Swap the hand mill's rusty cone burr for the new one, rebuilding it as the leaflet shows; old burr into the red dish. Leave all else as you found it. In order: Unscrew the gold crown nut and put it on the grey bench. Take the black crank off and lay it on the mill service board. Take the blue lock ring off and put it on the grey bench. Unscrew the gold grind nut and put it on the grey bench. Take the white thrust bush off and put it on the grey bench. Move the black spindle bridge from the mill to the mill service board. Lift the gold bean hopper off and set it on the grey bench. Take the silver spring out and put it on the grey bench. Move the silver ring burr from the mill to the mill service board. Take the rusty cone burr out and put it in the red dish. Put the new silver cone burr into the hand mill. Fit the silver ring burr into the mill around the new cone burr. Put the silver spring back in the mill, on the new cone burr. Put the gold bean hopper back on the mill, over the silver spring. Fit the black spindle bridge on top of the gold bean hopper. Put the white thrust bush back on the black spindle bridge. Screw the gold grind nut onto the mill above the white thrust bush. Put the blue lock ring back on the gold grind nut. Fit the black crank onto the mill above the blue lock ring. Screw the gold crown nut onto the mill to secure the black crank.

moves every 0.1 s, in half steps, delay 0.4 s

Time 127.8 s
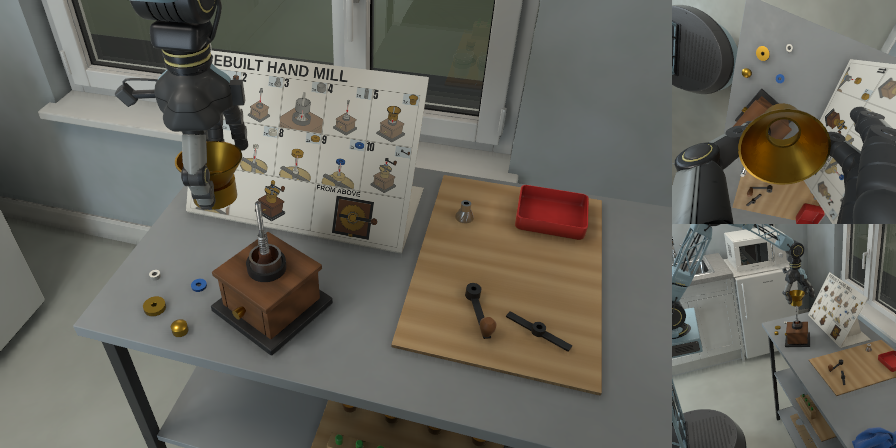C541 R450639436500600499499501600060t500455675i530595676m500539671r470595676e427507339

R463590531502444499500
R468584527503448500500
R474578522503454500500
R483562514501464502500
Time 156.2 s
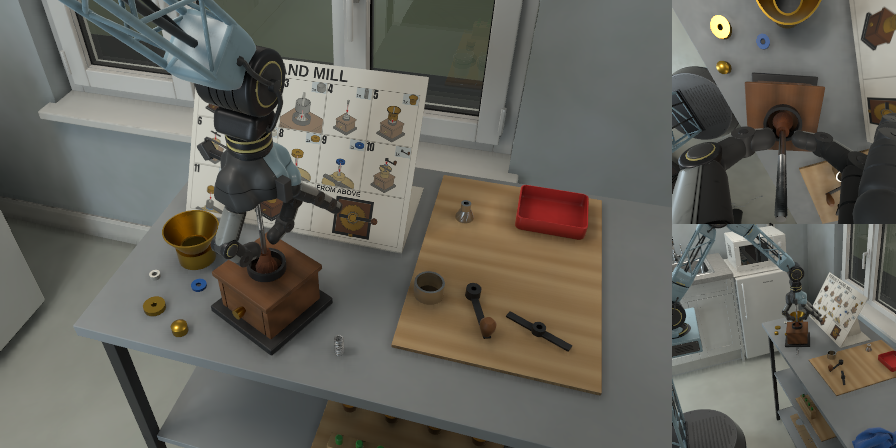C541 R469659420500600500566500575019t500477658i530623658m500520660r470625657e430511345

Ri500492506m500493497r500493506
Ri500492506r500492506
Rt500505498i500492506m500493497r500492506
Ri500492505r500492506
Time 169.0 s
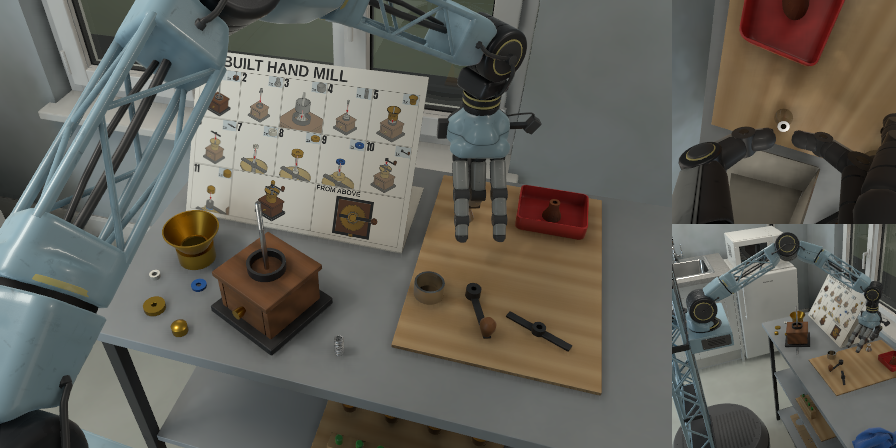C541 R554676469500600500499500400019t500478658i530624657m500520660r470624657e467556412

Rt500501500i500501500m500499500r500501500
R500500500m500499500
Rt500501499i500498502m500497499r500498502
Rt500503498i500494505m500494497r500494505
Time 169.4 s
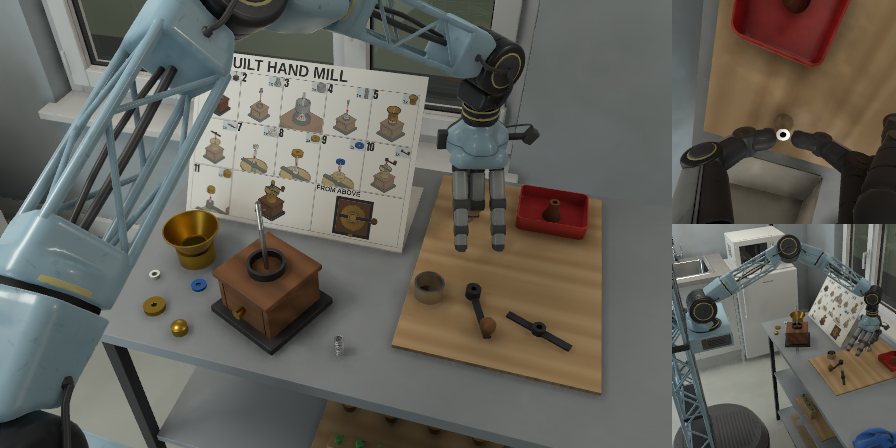C541 R554681469500600500499500400015t500480658i530624657m500518660r470624657e468559413

R500500500t500501500i500501499m500499501r500501499
Rm500500501
Rt500502499i500504496m500497499r500504496
Rt500504498i500499501m500494497r500499501
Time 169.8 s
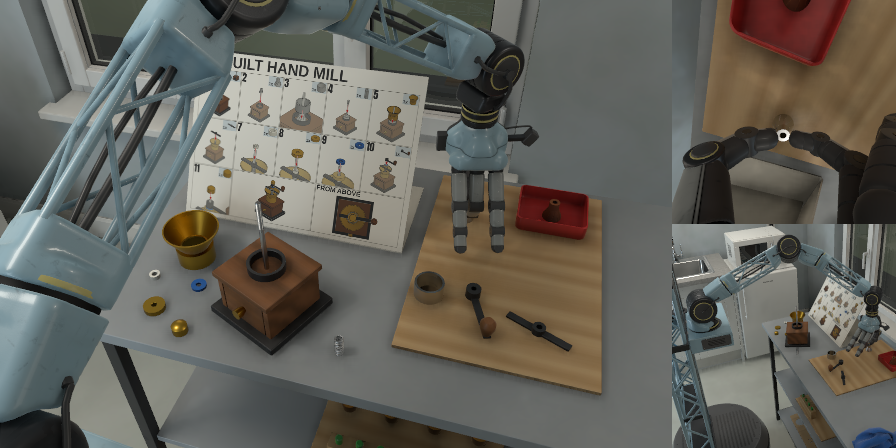C541 R554681469500600500499500400012t500481658i530624658m500516660r470624658e468559413

Rt500505497i500494505m500492496r500493505
Rt500505498i500492506r500492506
Ri500492506r500492506
Ri500493505r500492505
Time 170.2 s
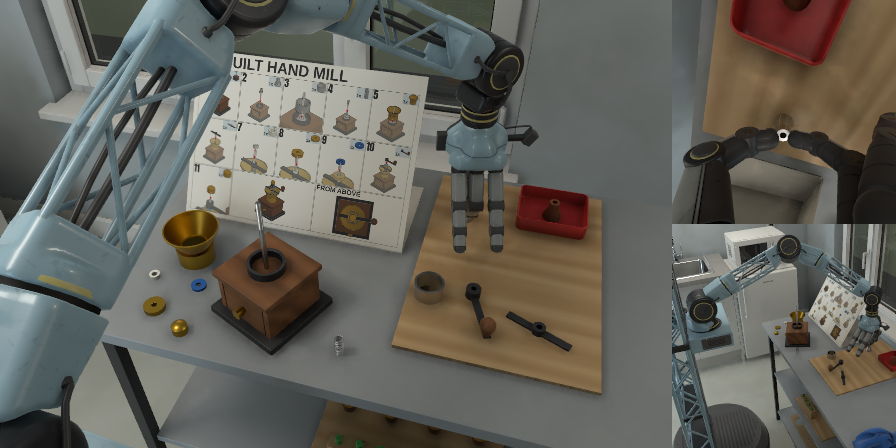C541 R554681469500600500499500400010t500482658i530622660m500515660r470622660e468559413

Ri500493505r500492505
Rr500493504
Rr500492504
Ri500500499r500493504
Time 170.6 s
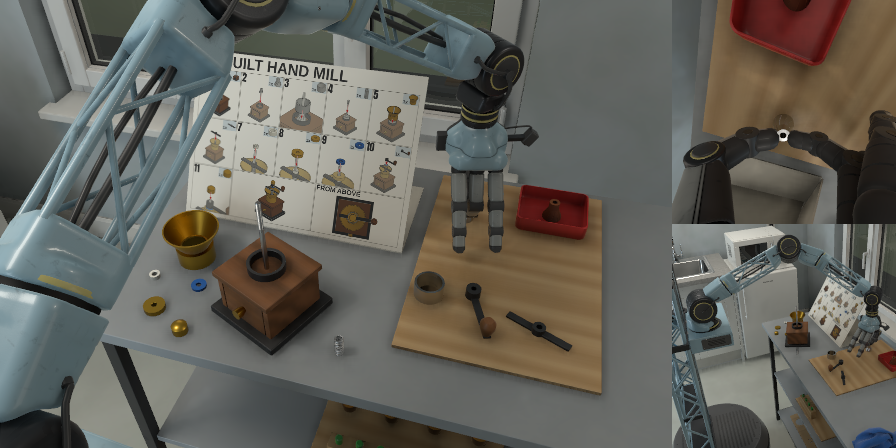C541 R554681469500600500499500400009t500482658i530613667m500514660r470613666e468559413

Ri500501499r500493503
Ri500500499r500494503
R500498500i500495503
R500496500
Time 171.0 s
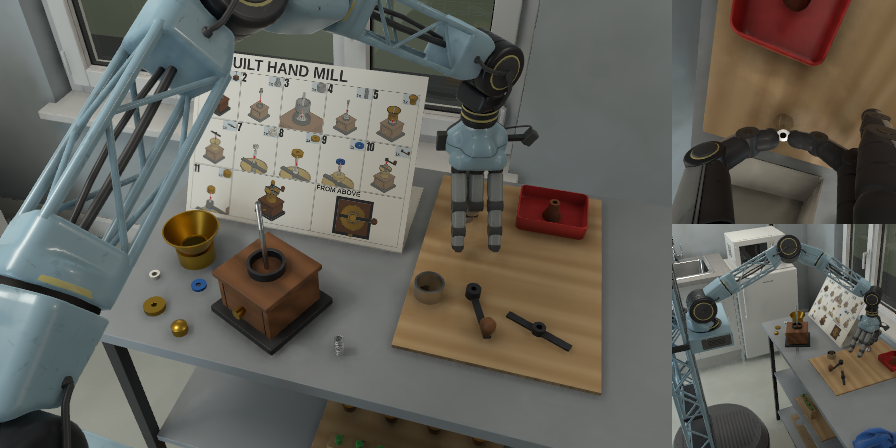C541 R554681469500600500499500400009t500482658i530607671m500514660r470604672e468559413

R500494500i500493504r500498501
R500494500
R500492500
R500492500
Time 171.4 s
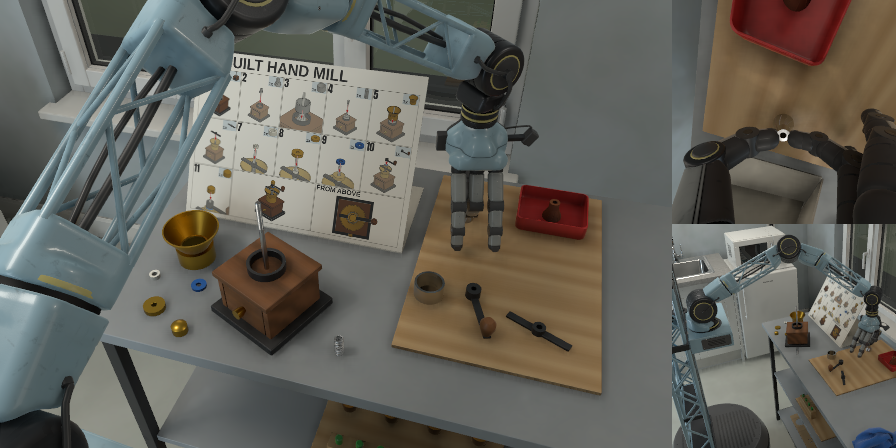C541 R554681469500600500499500400009t500482658i530606671m500514660r470596676e468559413

R500486500
R500482500
R500472500
R499464498
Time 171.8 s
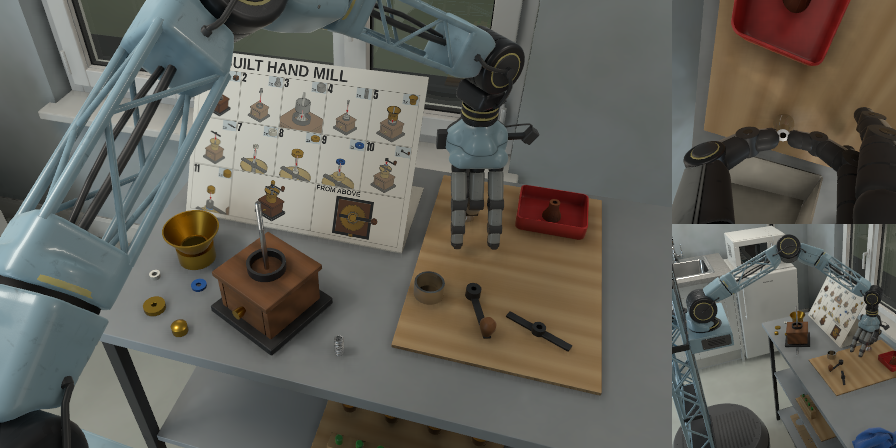C541 R554680469500600500499500400009t500482658i530599675m500514660r470595676e468558412

R500448500
R500432500
R500418500
R500414497
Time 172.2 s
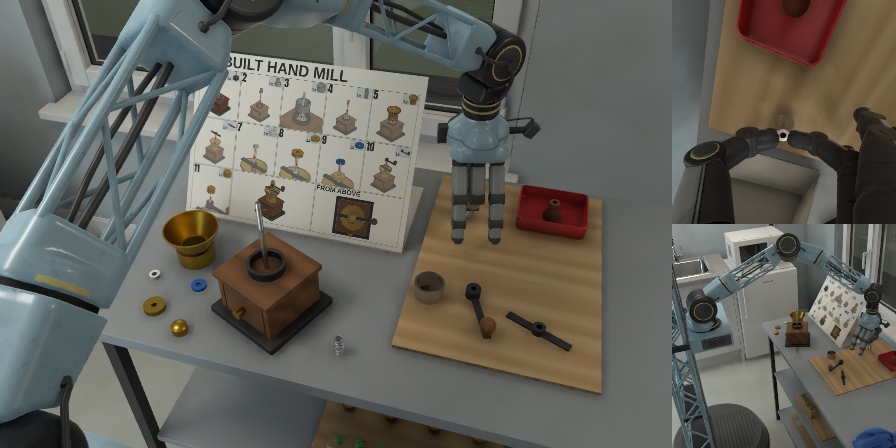C541 R554677469500600500499500400009t500482658i530599675m500514660r470595677e467557412

R500420500
R500432500
R500452500
R500468500
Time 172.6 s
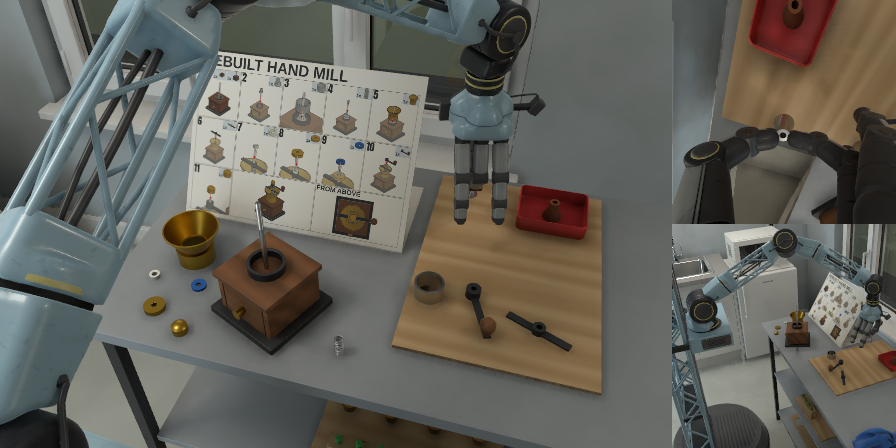C541 R554664469500600500499500400009t500482658i530599675m500514660r470595677e466551409

R500484500
hold
hold
hold
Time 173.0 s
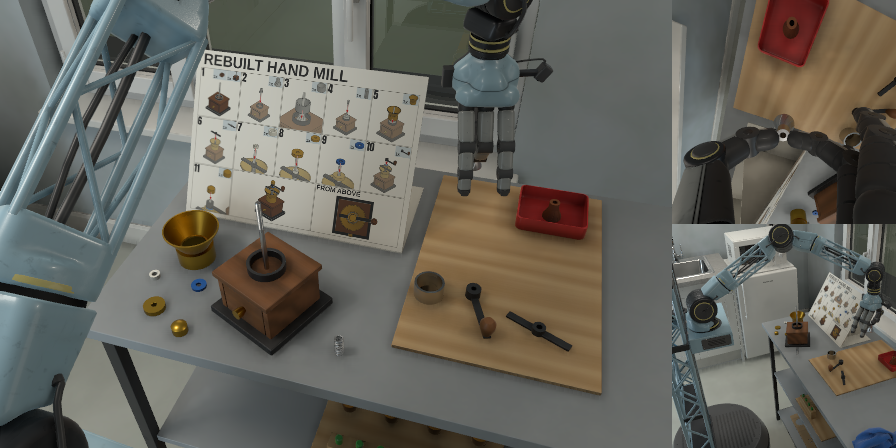C541 R554650469500600500499500400009t500482658i530599675m500514660r470595677e464545406

B497500500
R500498500 B485500500
B469500500
B454500500
B445500500
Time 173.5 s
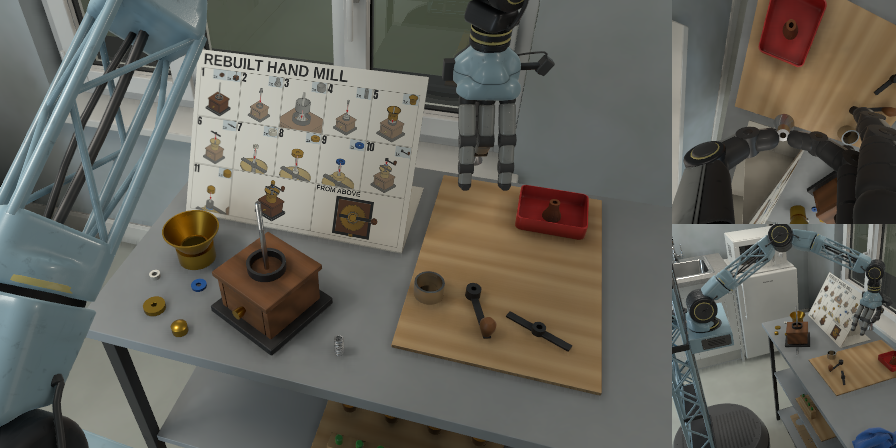C541 R554649469500600500499500400009t500482658i530599675m500514660r470595677e464544405

B441500500
B442500500
B449500500
B462500500
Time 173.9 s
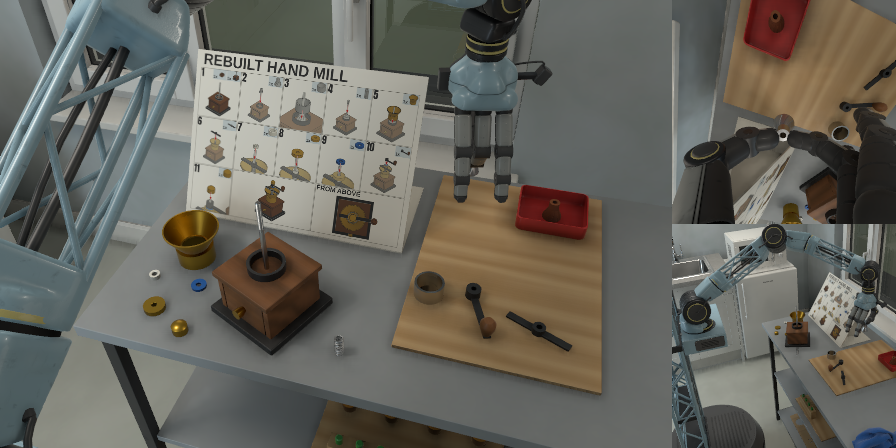C541 R551648459500600500499500400009t500482658i530599675m500514660r470595677e460544396

B479500500
hold
hold
hold
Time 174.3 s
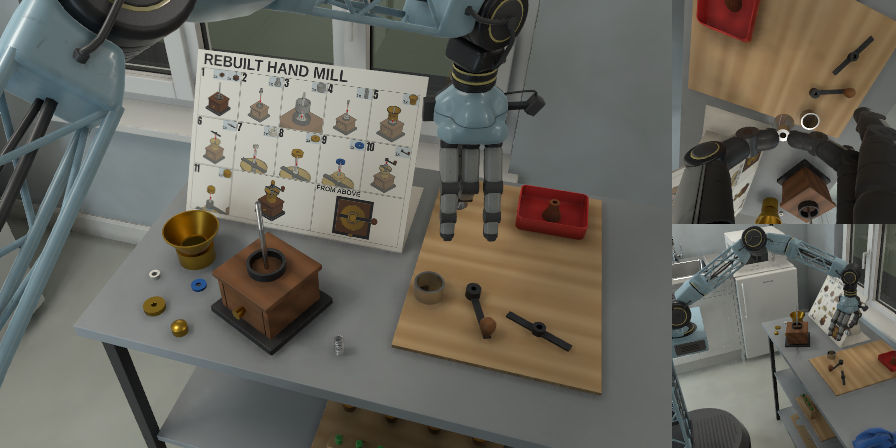C541 R543648438500600500499500400009t500482658i530599675m500514660r470595677e452544375

hold
R490494498500490500500
R479492497500480500500
R460482492500464500500
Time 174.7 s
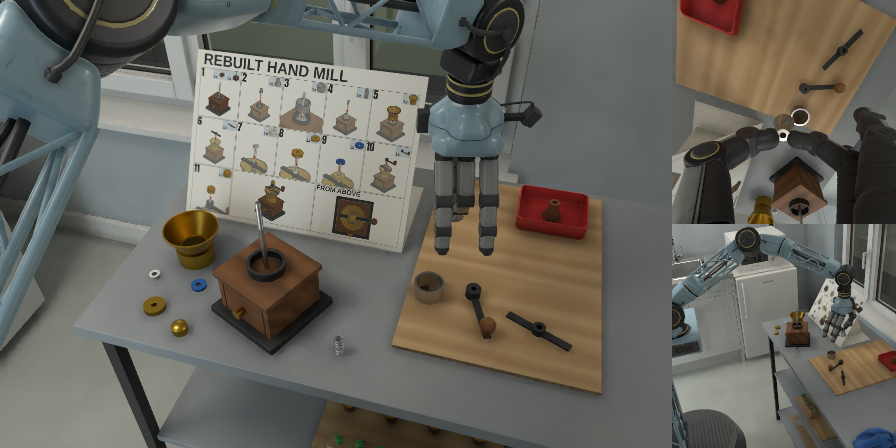C541 R541649433500600500499500400009t500482658i530599675m500514660r470595677e451544370

R449476488500448500500
R430466485500432500500
R418462483500420500500
R411460484500414500500
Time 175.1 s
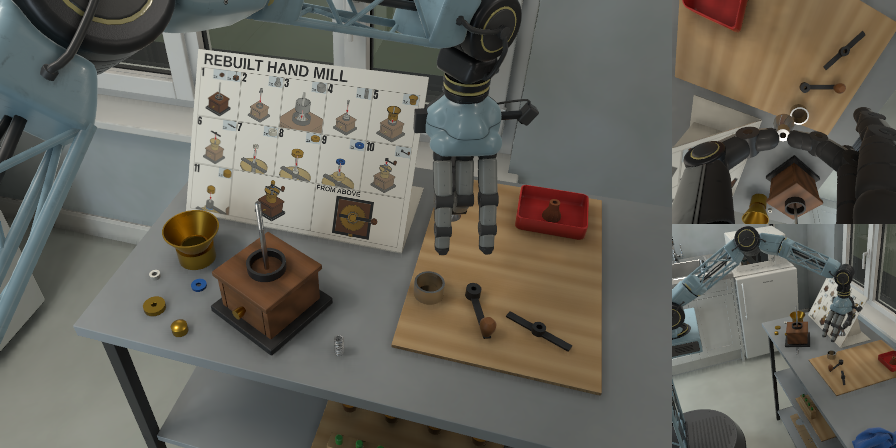C541 R539648433500600500505500400009t500482658i530599675m500514660r470595677e449542369

R411460484499412498500t500506496i500499500m500493497
R412462482497412500500
R409462482498414501500
R411462481498414501500t500505497i500497501
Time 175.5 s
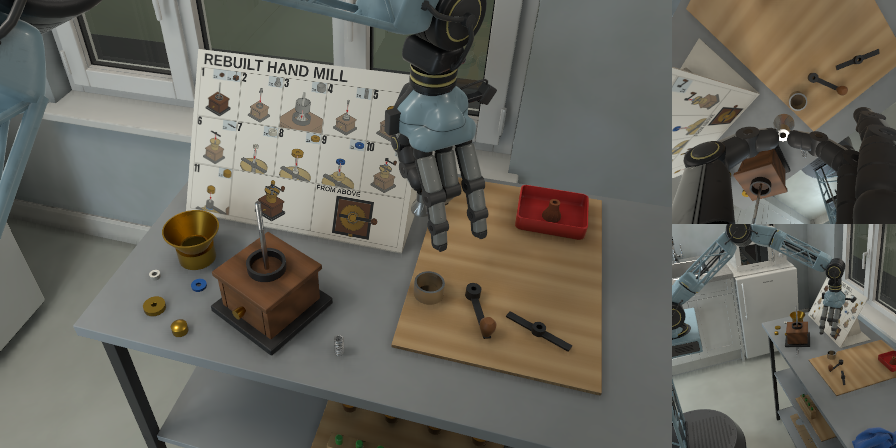C541 R526642430500600500548500412009t500482658i530599675m500514660r470595677e443530362

R409464482500414500500
R409464482498414501500
R409466482498414501500
R412466482498414501500
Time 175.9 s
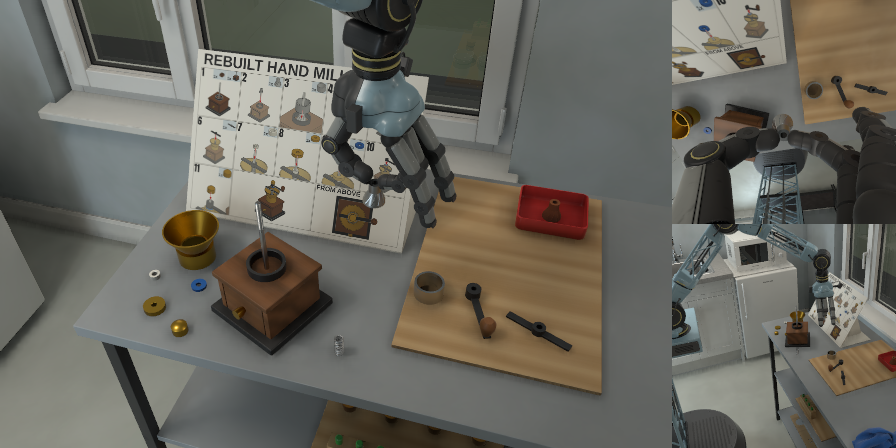C541 R508635427501600500590500456009t500482658i530598675m500515661r470595677e435517350

R411468481498414501500
R418474483498422501500
R430482485498434501500
R450492490498452501500
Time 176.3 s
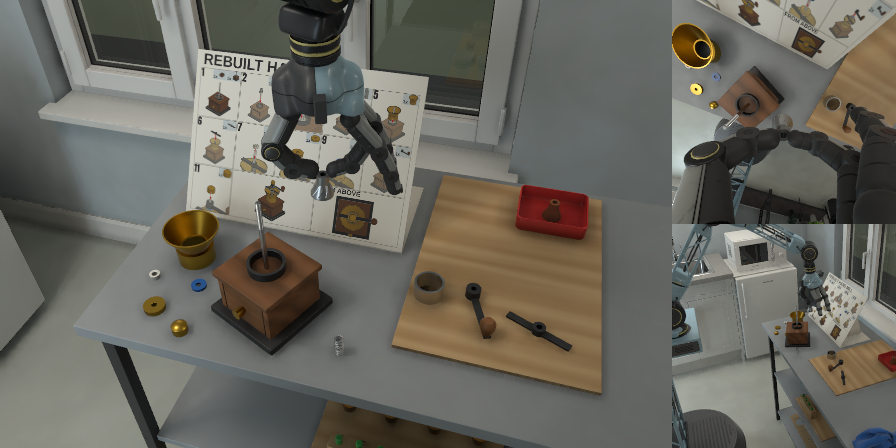C541 R490628424501600500599499515009t500483658i530595676m500515661r470595677e430507338

R466502494498468501500
R485512497498484501500
R496516498
R500512500
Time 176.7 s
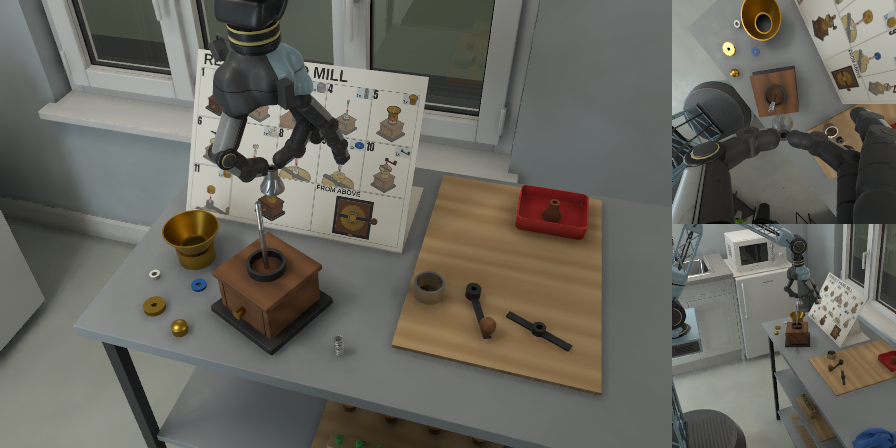C541 R474623420501600500577499564009t500483658i530595676m500515661r470594677e427501328

R500506500
R500504500
hold
hold
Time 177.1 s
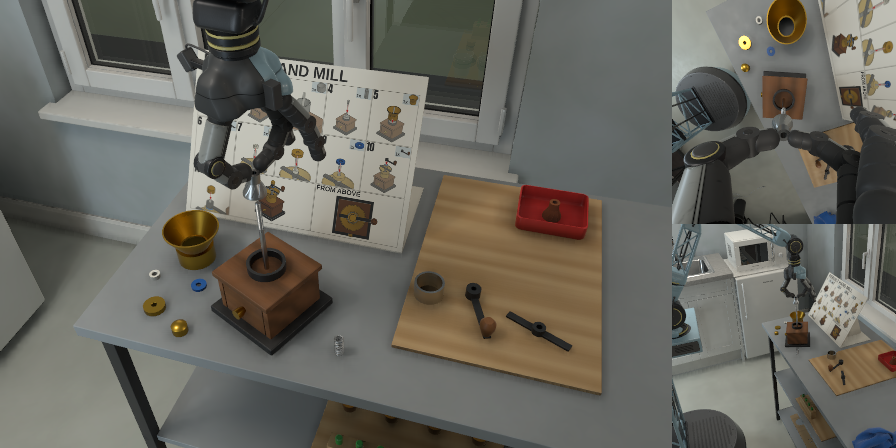C541 R469624419500600500566500575009t500483658i530595676m500515661r470594677e426500327

hold
R501502502
R503508503
R503512503502498499500
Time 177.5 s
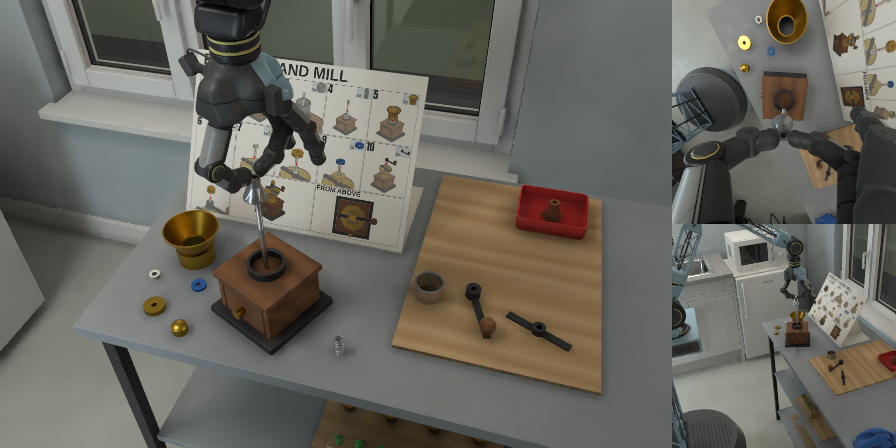C541 R469626419500600500566500575009t500483658i530595676m500515661r470594677e426501328

R501512502t500504498m500492495
R500510500
R500508500
R500508500
R502506499
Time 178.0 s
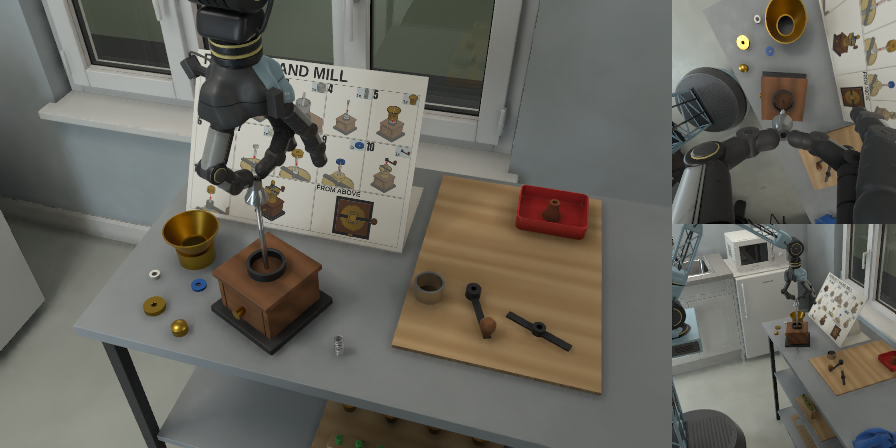C541 R470627420500600500566500575009t500483658i530595676m500515661r470595677e427501328

hold
hold
R500500500
hold
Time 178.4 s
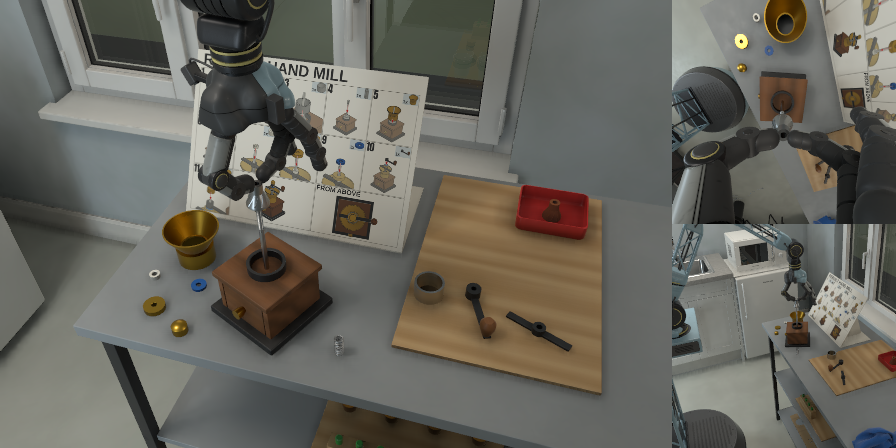C541 R470629420500600500566499575009t500482658i530595676m500515660r470594677e427501329

hold
R500510500
R500524500
R500544500
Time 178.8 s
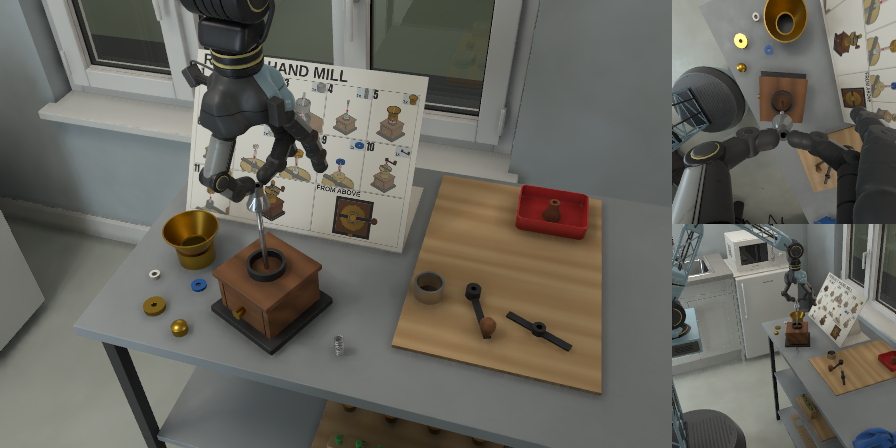C541 R470630420500600500566499575009t500482658i530595676m500514660r470594677e427502329

R500554500
R500560500
R501560502
R502560499
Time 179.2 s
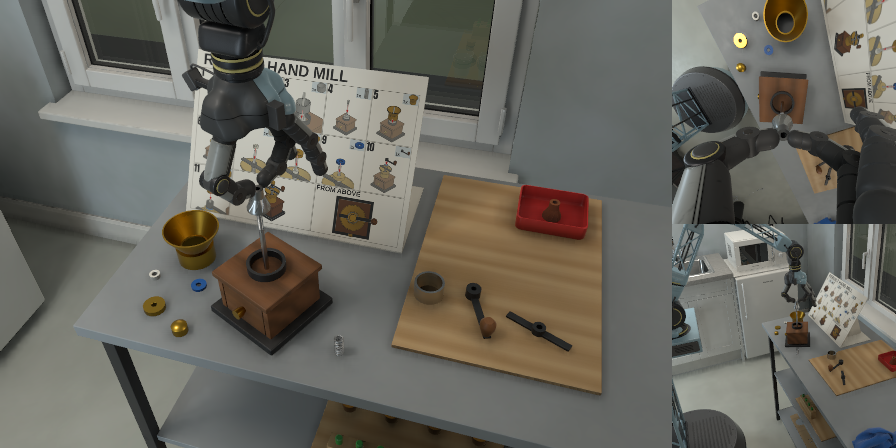C541 R470632420500600500566500575009t500482658i530595676m500514660r470594677e427502330

R502558499
R501560502
R501558502
R500546500
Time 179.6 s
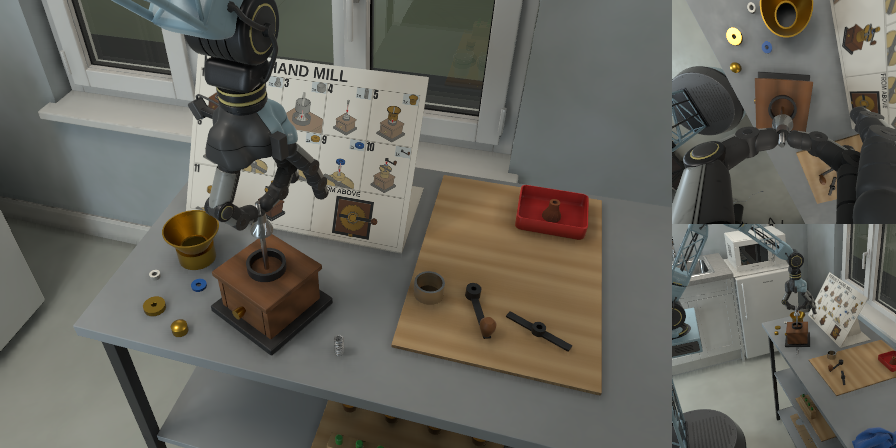C541 R470643420500600500566500575009t500481658i530595676m500514660r470594677e429505336

R500530500
R500518500
R500514500
hold
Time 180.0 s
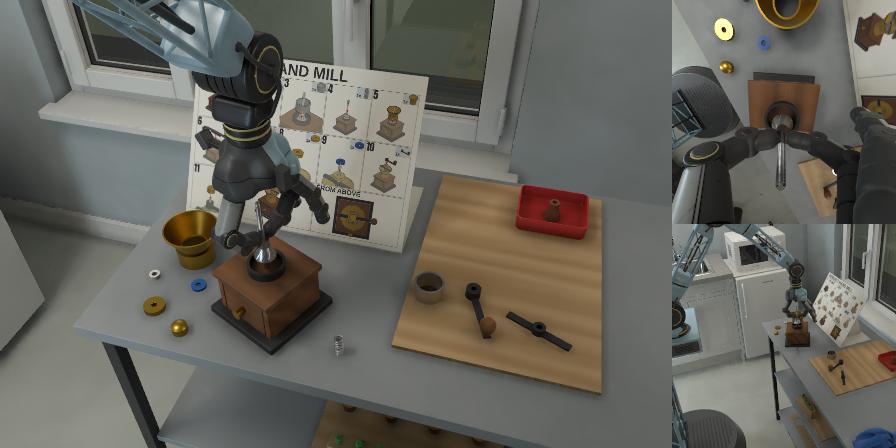C541 R470655420500600500566500575009t500481659i530595676m500513660r470594677e431510342

hold
hold
Rt500503499m500497499
Rt500500501m500499500
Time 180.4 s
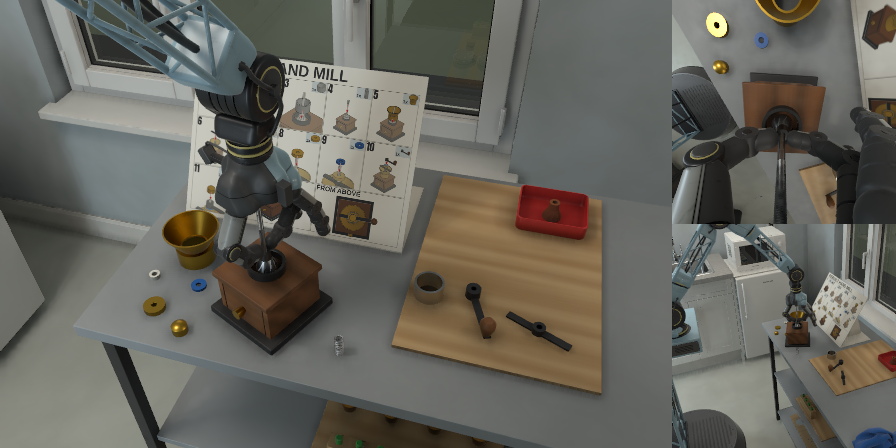C541 R470660420501600500566500575009t500481659i530595676m500513660r470594677e431512344

Rt500499500m500501500
hold
Rt500498500m500502500
Rt500498500m500502500
R500498500t500495500i500504498m500506500r500504498
Rt500497499i500515492r500516491
Ri500517491r500519489
Ri500516490r500519488
R500498500i500516489r500515490
Ri500512490r500511491
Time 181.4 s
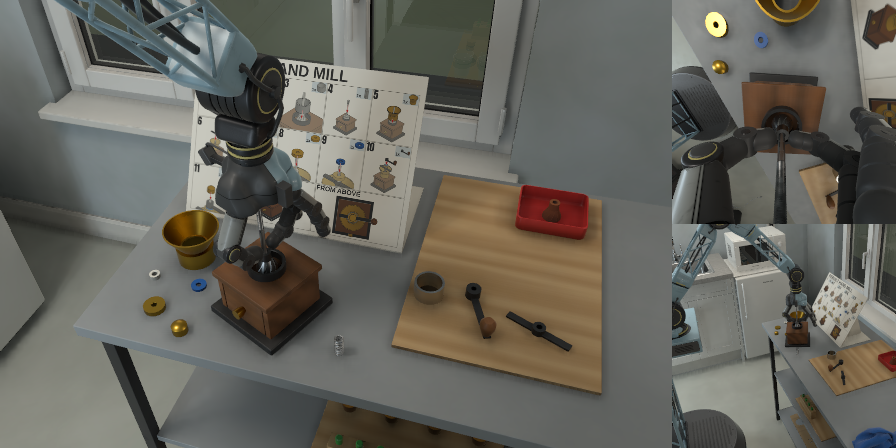C541 R470661420501600500566499575014t500479659i530596676m500516660r470595676e432512344

Ri500509493r500507494
hold
Ri500502498
R500494500t500497500m500504500r500501499
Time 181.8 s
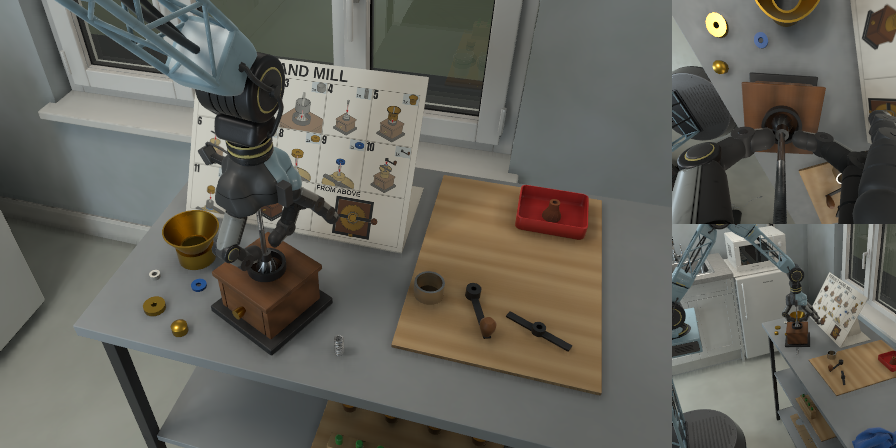C541 R470660420501600500566499575020t500477658i530615664m500520660r470617663e431512344

R500486500t500493500m500508500r500501499
R500470500t500490501i500505496m500510501
R500454500t500489501i500505496m500511500
R500436500
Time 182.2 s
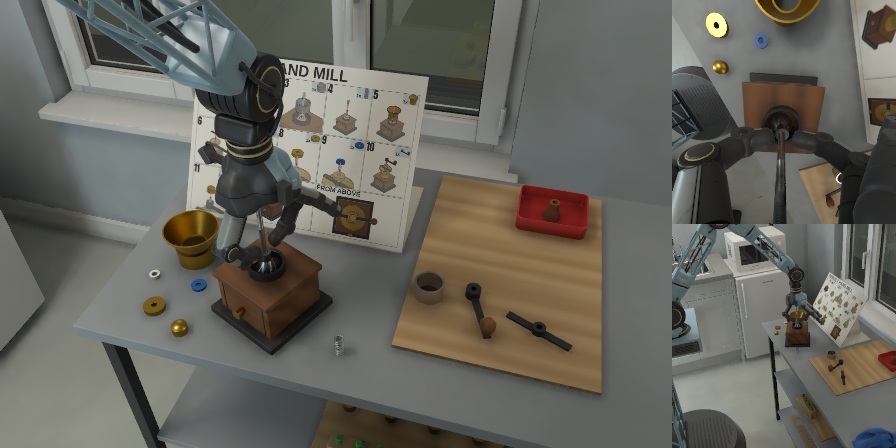C541 R470660420501600500566499575020t500477658i530625657m500520660r470624658e431512344

R500420497i500502498m500504500
R500416497t500498499
R500422500
R515440503498500501500
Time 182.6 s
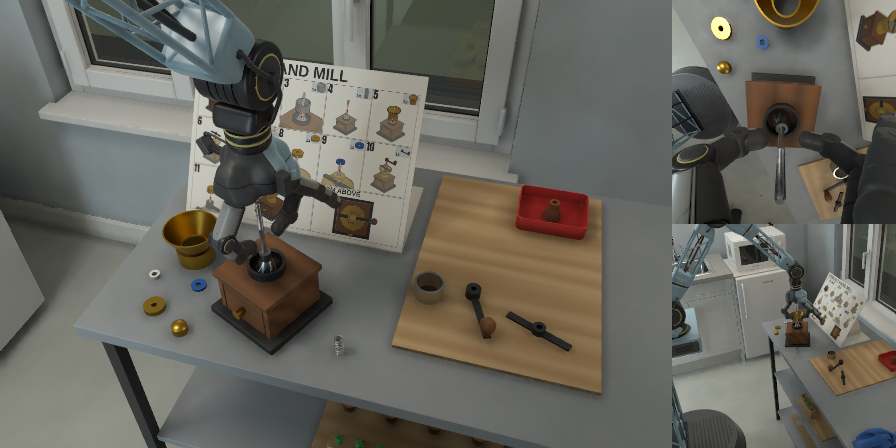C541 R470655420501600500566499575038t500468658i530623659m500530660r470624657e431509341

R542456504e506498495
R576480504
R595508504
R606534505
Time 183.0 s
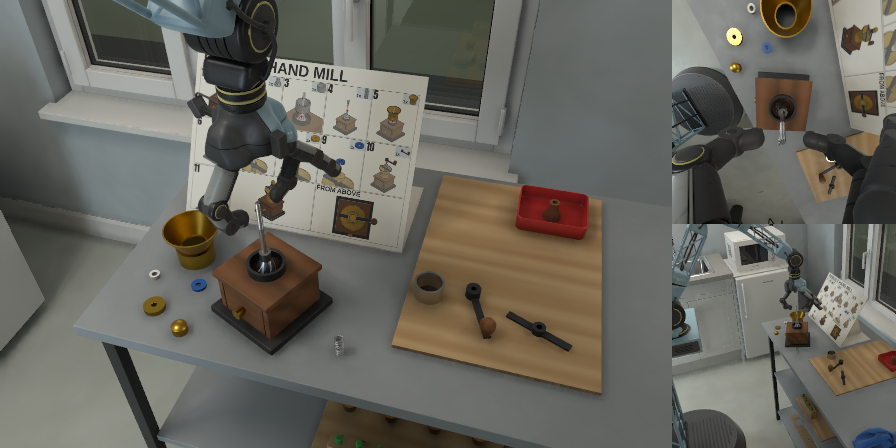C541 R470639420501600501566499575047t500464658i530625657m500534660r470624657e428504333

R609546505
R606552505
R603556505
R600562505
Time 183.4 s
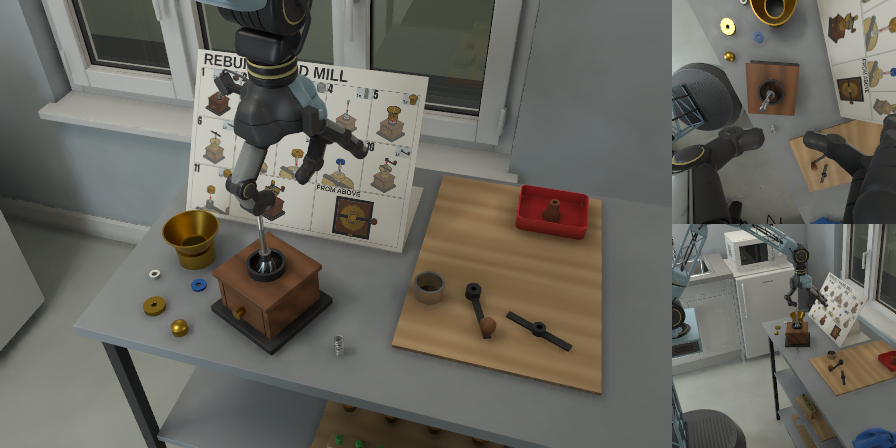C541 R482634420500600500566500575047t500464657i530625657m500534660r470624657e432505334

R598564504
R592568504
R589574504
R579576504
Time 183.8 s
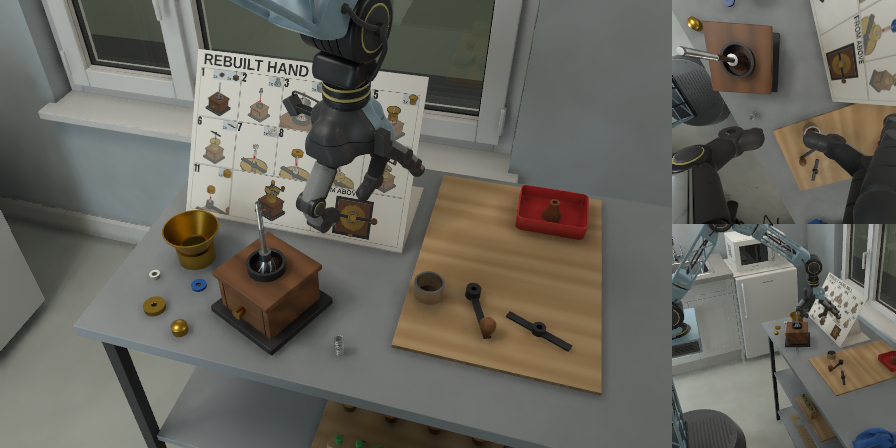C541 R503644421499600500566501575047t500464657i530625657m500534660r470624657e444514343

R565572503
R542560504
R523546502
R510534502
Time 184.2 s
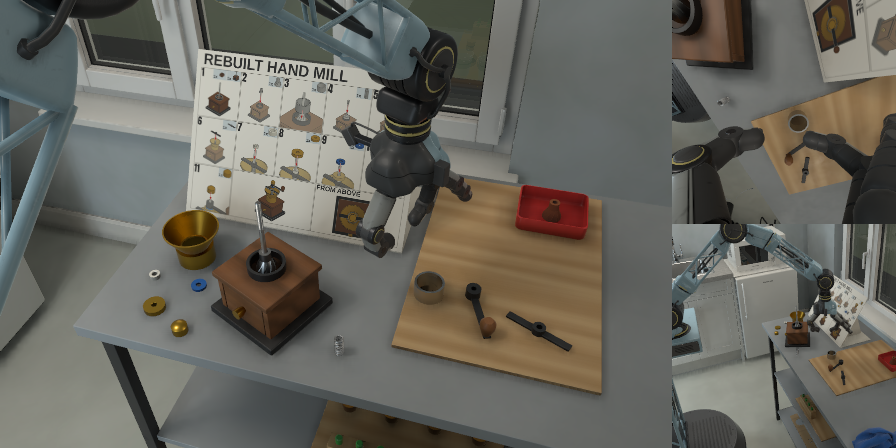C541 R522658422499600499566501575047t500464657i530625657m500534660r470624657e457525351

R504524499
R502518499
R500510500
hold
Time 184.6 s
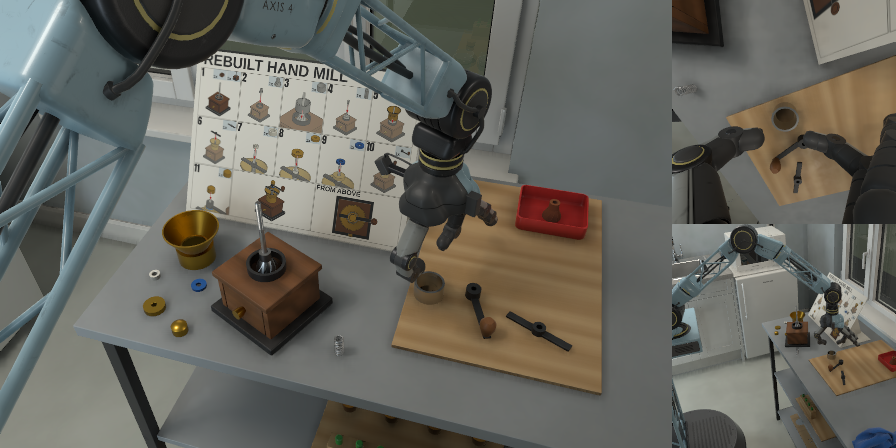C541 R532670423499600500566501575047t500464657i530625657m500534660r470624657e466535355

R500502500
hold
hold
hold
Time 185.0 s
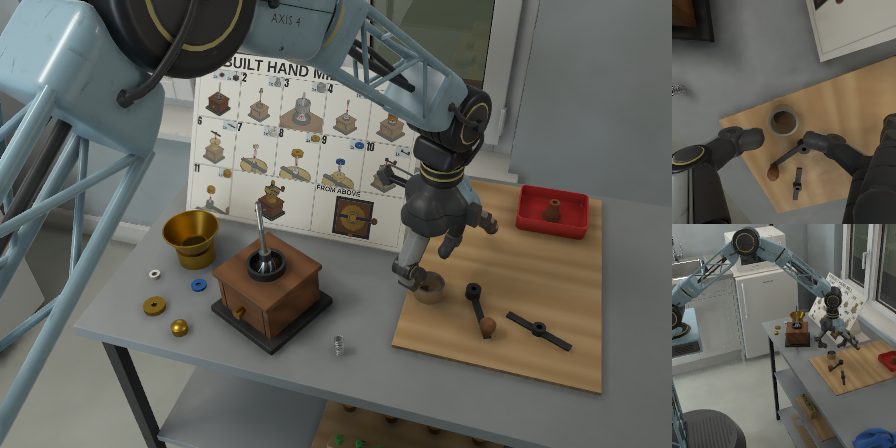C541 R533674423500600500566500575047t500464657i530625657m500534660r470624657e467537356

R499504498
R497512500
R497524500
R500530500
R500530500
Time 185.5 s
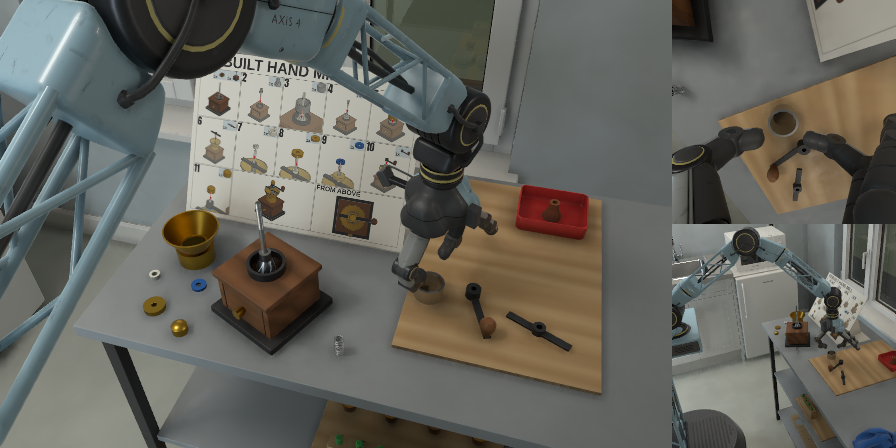C541 R533675423500600500566500575047t500464657i530625657m500534660r470624657e467537356

R500522500t500501501m500498500
R500512500t500504501m500496500
R500508500m500496500
Rt500503500
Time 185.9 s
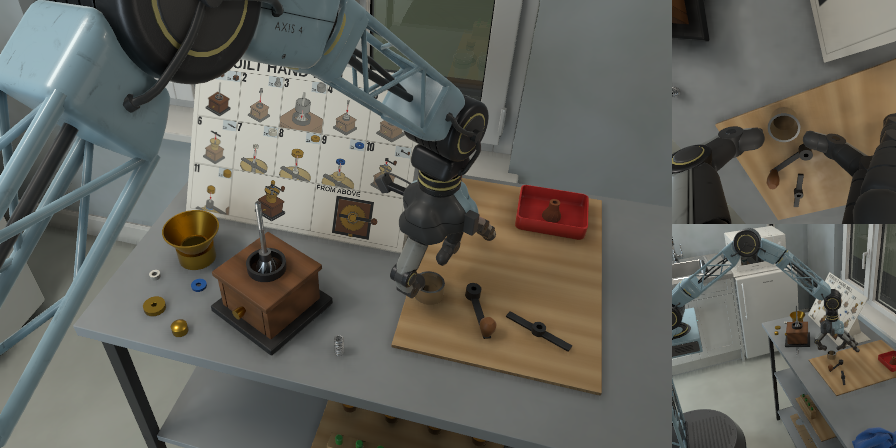C541 R532679423500600500566500575047t500464657i530625657m500534660r470624657e468539357

Rt500503499i500499500m500498499r500500501
Rt500504498i500495504m500496498r500496504
Rt500506498i500493506m500492497r500493506
Rt500507497i500492506m500489496r500493506
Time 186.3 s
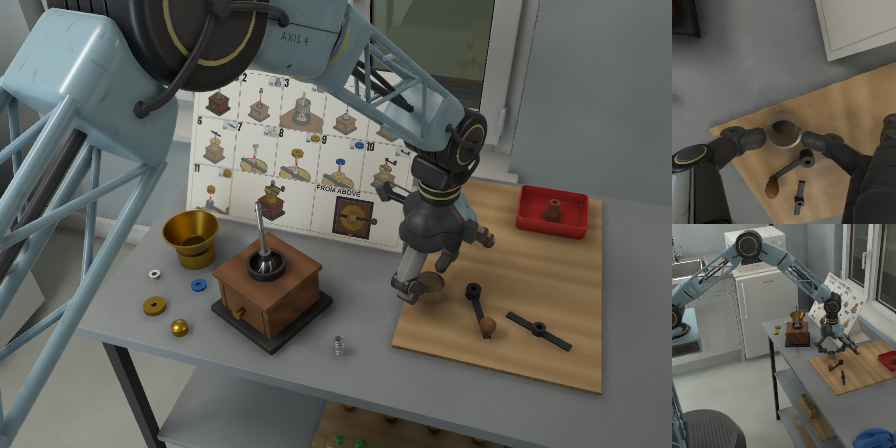C541 R532682423500600500566500575041t500466658i530625657m500531660r470624657e468541358

Ri500492506r500492506
Rt500508497i500492506r500492506
Ri500492505r500492506
Ri500492505r500492505
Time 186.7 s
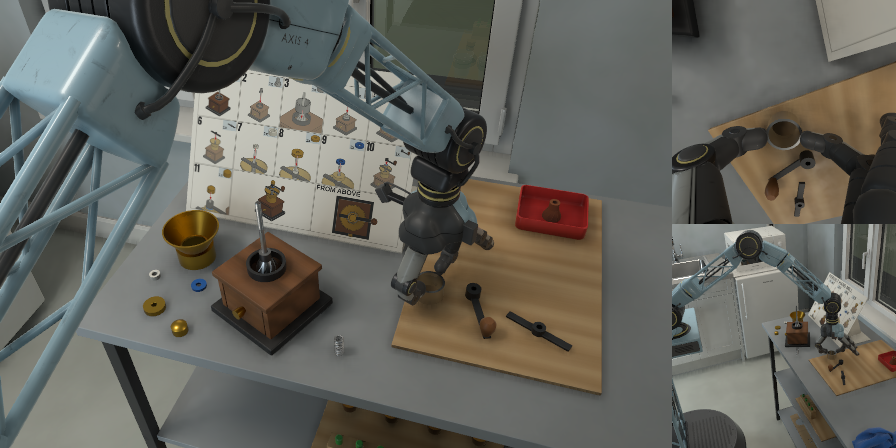C541 R532682423500600500566500575039t500468658i530621660m500530660r470622660e468541358

Ri500492505r500492505
Ri500492505r500492505
R500498500i500492505r500492505
Ri500492504
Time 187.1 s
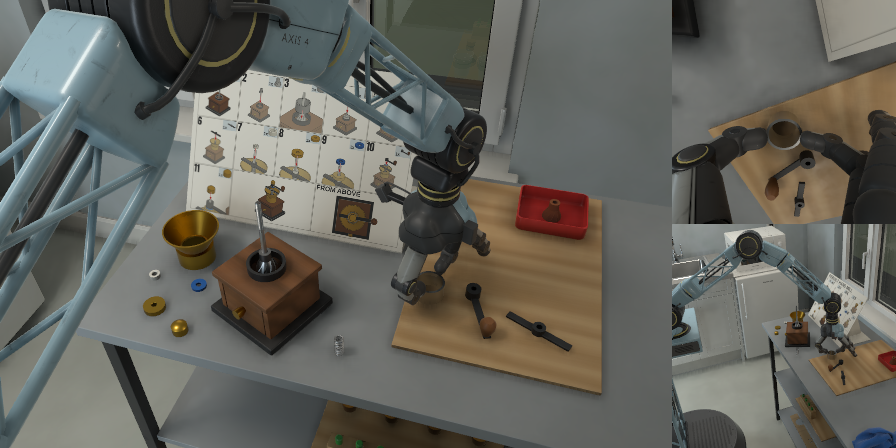C541 R532682423500600500566500575039t500468658i530611667m500530660r470612667e468541358

hold
R500496500
R500494500i500498501m500488495
R500492500
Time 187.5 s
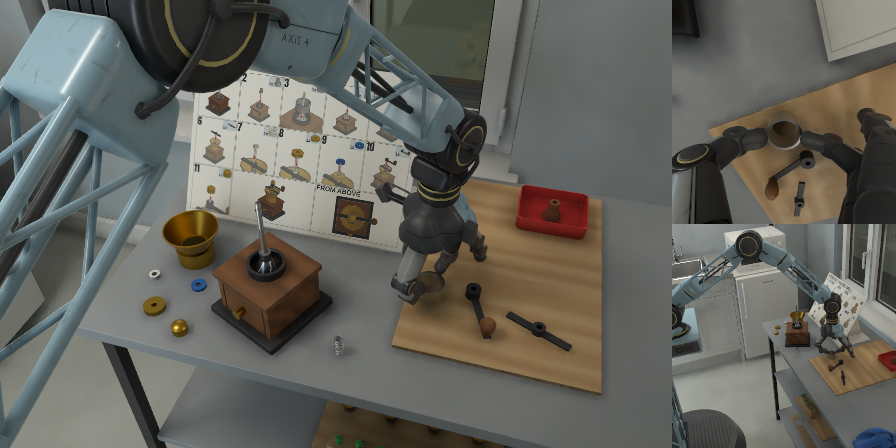C541 R532682423500600500566500575039t500468658i530601673m500530660r470603673e468541358

R500490500
R500488500
R500484500
R496478498
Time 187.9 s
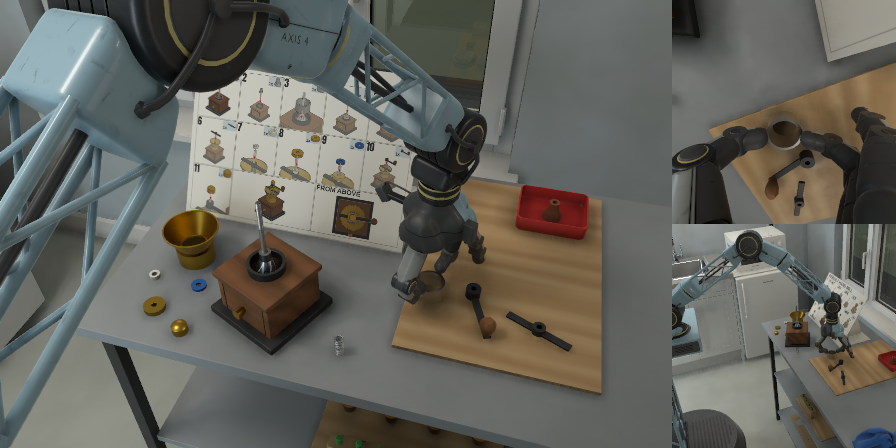C541 R532682423500600500566500575039t500468658i530596676m500530660r470599675e468541358

R487468497
R475456498
R459442498
R445430497
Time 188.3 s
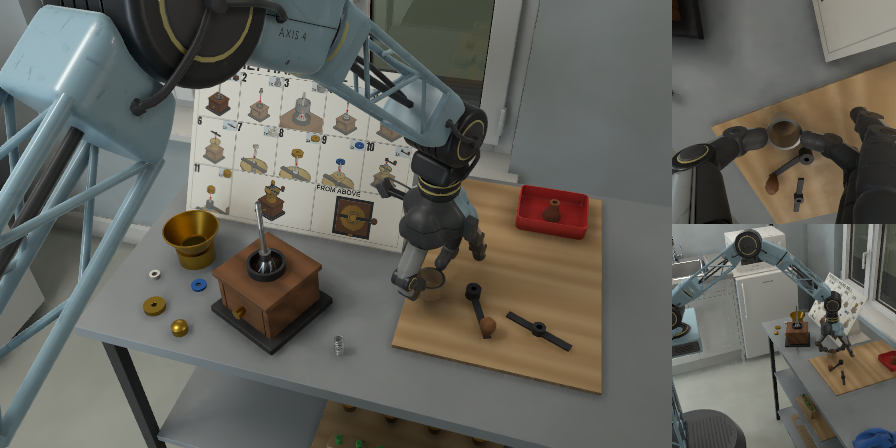C541 R532680423500600500566500575039t500468658i530595676m500530660r470599675e468539358

R435422497
R431420495
R425420495
R425420495
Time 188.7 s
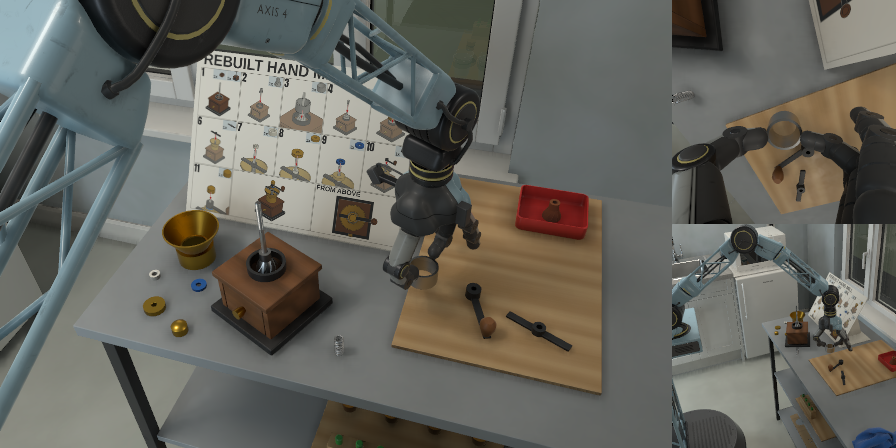C541 R528672423500600500566500575039t500468658i530595676m500530660r470599675e463533355

R424422496
R422424497
R421426496
R421424496
